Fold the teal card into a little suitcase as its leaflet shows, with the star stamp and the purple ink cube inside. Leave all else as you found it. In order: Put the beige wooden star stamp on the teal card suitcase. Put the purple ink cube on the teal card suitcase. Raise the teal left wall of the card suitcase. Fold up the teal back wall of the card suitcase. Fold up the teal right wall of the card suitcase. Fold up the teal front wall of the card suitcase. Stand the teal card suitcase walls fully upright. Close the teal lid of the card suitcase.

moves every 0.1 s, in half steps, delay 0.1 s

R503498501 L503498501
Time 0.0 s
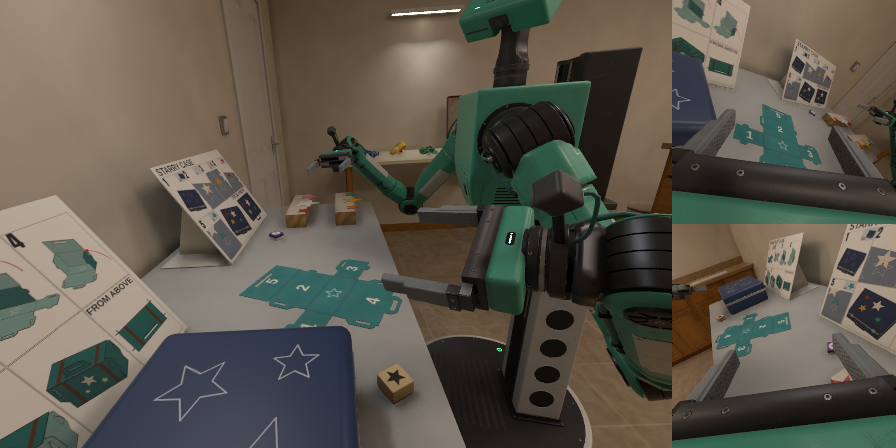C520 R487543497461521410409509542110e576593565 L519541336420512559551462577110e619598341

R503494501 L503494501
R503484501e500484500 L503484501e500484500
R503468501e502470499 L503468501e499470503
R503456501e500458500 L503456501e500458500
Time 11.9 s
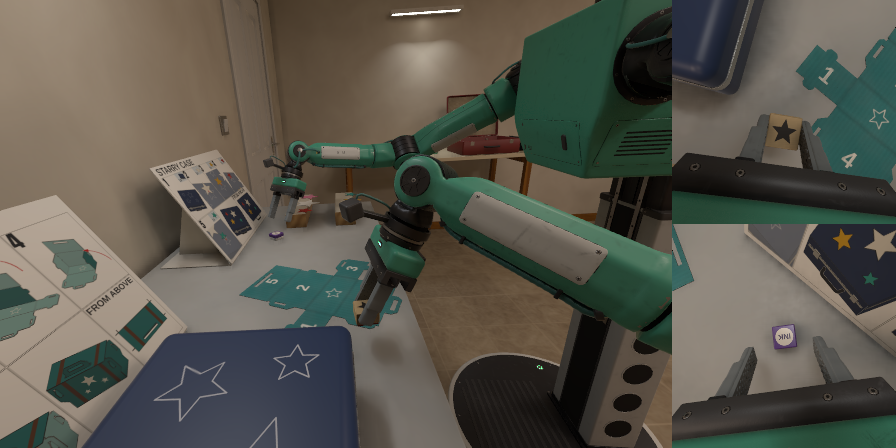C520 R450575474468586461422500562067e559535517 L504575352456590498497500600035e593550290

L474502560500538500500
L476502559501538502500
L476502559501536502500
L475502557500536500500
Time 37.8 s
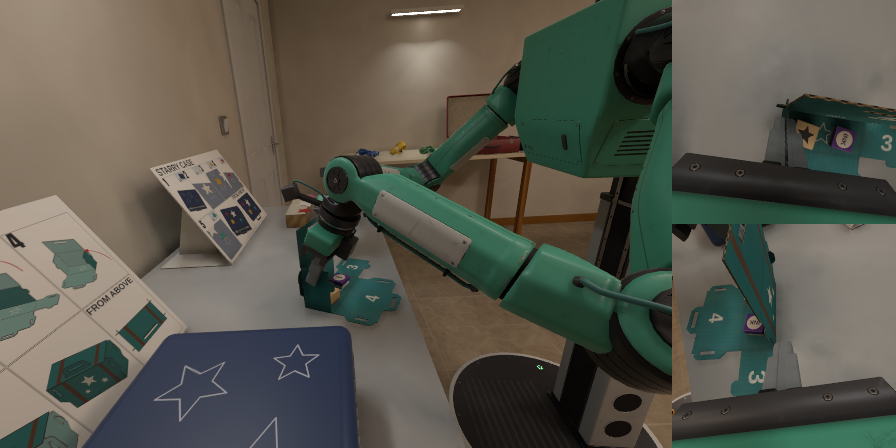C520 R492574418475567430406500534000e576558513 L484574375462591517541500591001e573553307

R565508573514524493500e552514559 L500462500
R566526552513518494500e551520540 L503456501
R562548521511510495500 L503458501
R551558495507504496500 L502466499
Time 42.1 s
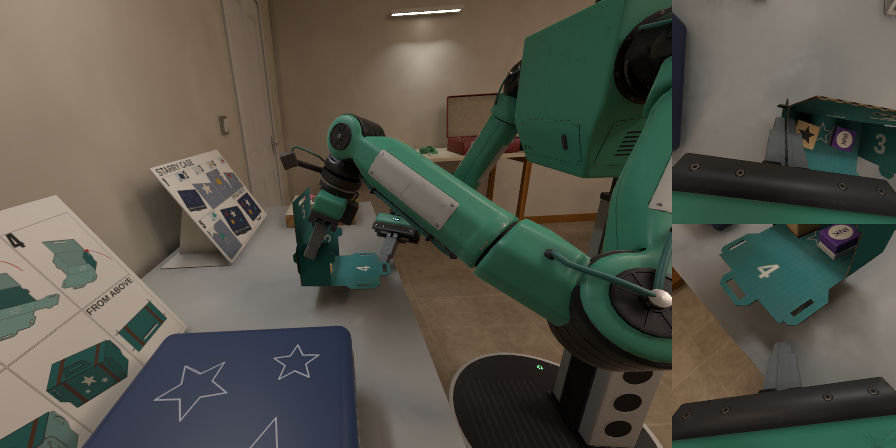C520 R519587405455564438419500559000e601576509 L484561374458591503508500600001e565549311

R475500468500502500500 L503498501
R485498487 L504512503
R491496500 L504528503
R493496504 L503542501
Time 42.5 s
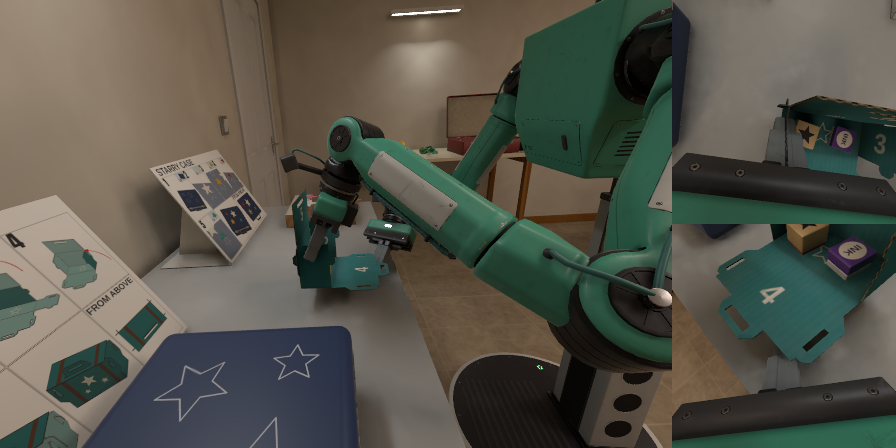C520 R515587400454564438420500559000e598576504 L484564374458591503506500600001e566550310

R491496504 L503550501
R491494504 L503548501
R489490505 L503536501
R483478506 L504518503
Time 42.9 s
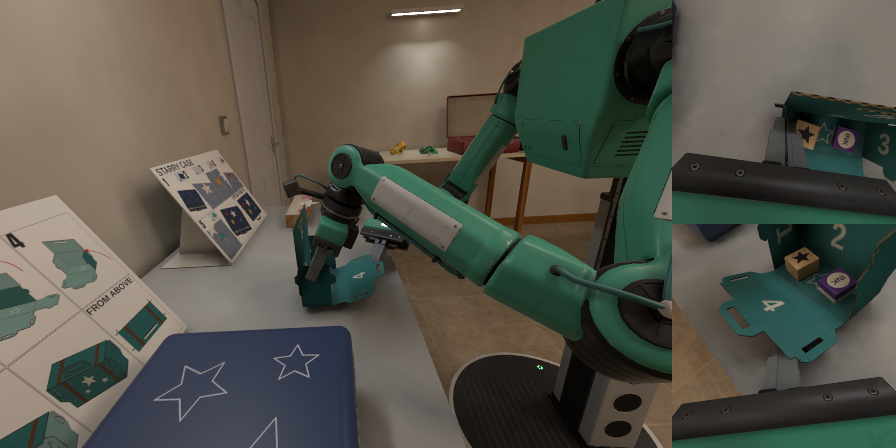C520 R513586401454564438420500559000e596575504 L484574374458591503506500600001e570553310

R474466506 L504504503
R464462504
R461464502
R461472497
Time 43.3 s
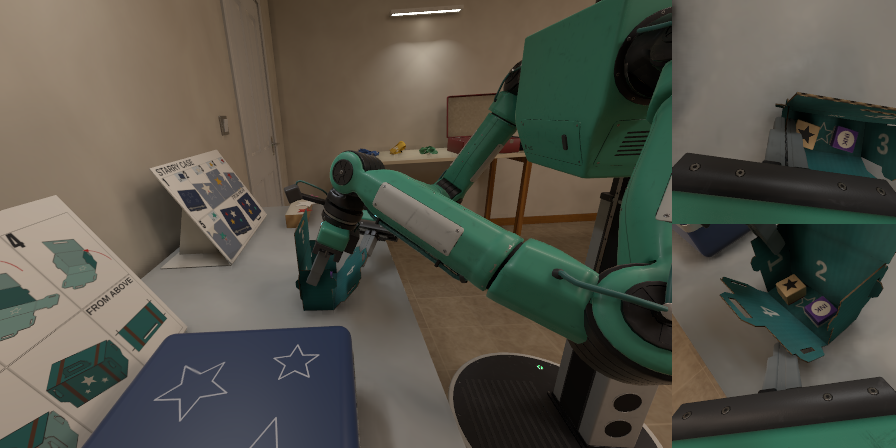C520 R505579401454564438420500559000e589571503 L484574374457590503506500600001e570553310

R464478495
R472486494
R479490495
R483494497
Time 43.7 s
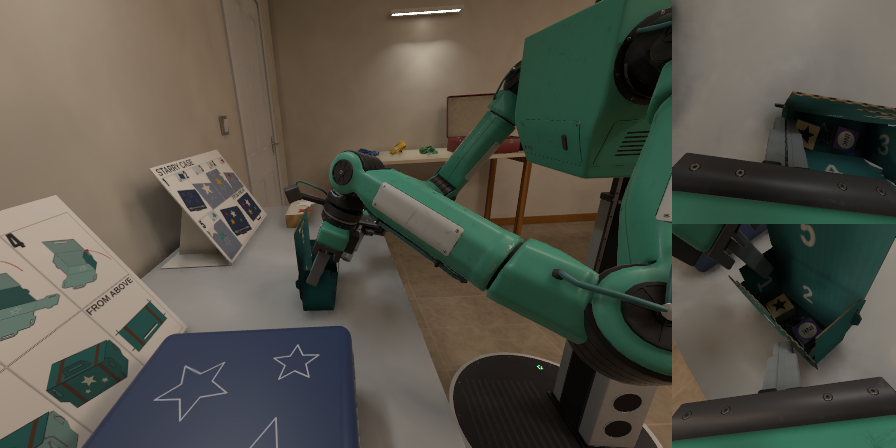C520 R499576400454564438420500559000e584568501 L484574374457590503506500600001e570553310

R486494498
hold
R498498501
R500498500
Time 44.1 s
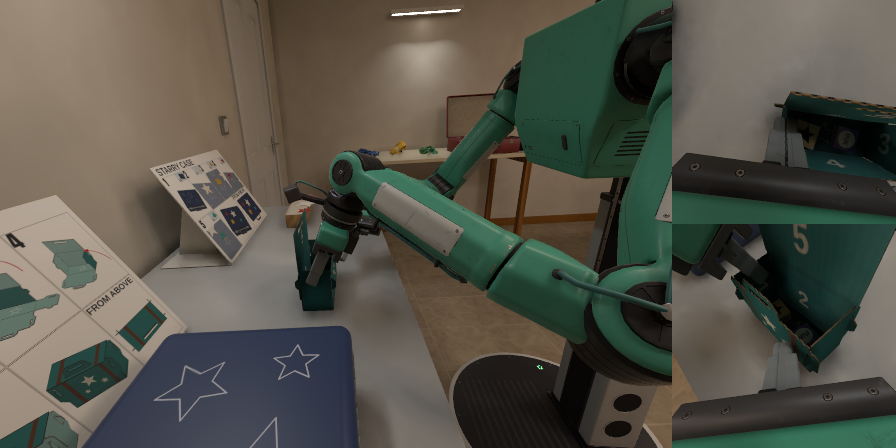C520 R497576400454564438420500559000e583568500 L483574374457590502506500600001e570553310

hold
R503498501
R511498508
R523498520500498500500
R536500542500494500500
R542500562500490500500
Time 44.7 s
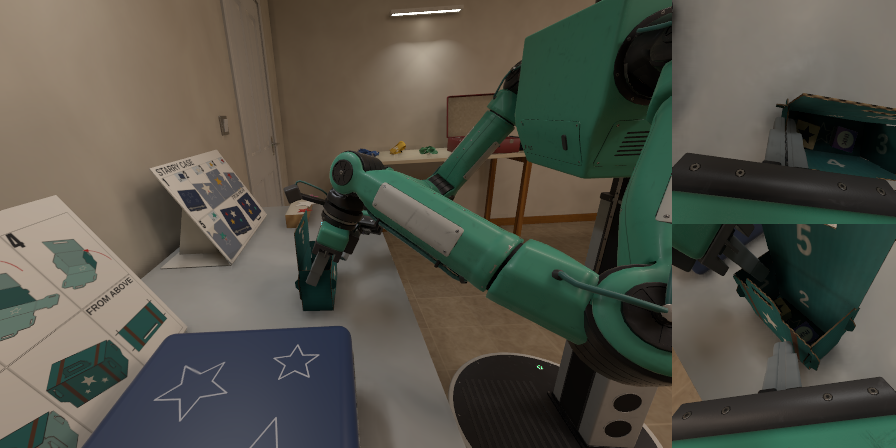C520 R500576402455564438419500559000e585568505 L484574374457590503506500600001e570553310

R535502579500482500500 L504500503499508498500
R525504581500474500540 L502500504499514498500
R510508562500476500540 L502500504502522499500
R501516533500482500540 L502498504502530499500
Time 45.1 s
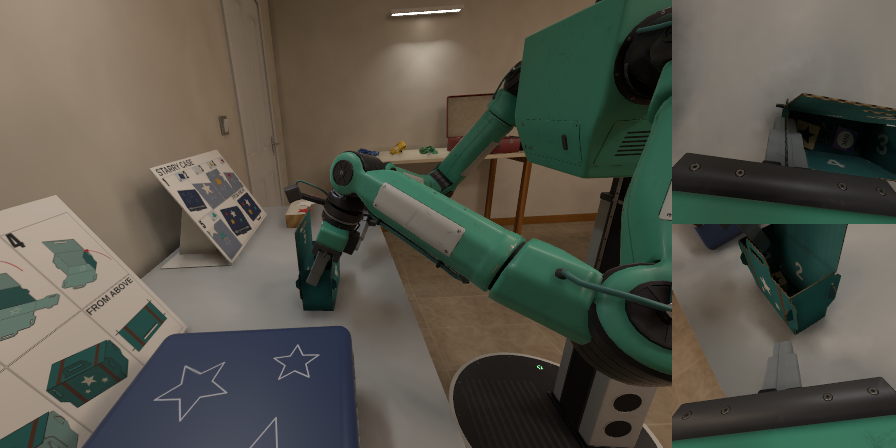C520 R506577418464564432412500547015e589565521 L484574374458590505513500599001e571552308

R492522493500490500540 L504498503500534500500
R484526463500496500540e487508460 L503498501500532500500
R480526450500500500535 L503498501500526500500
R480524450 L503498501499516498500
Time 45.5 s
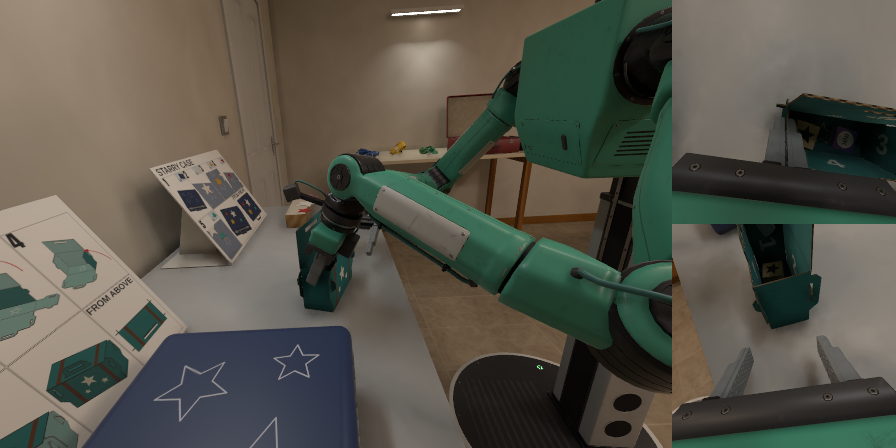C520 R503582415469564430409500541094e587566516 L484574375460590515535500594001e571549304

R478516451 L504498503499508498500
R479508453
R485504461
R489502470
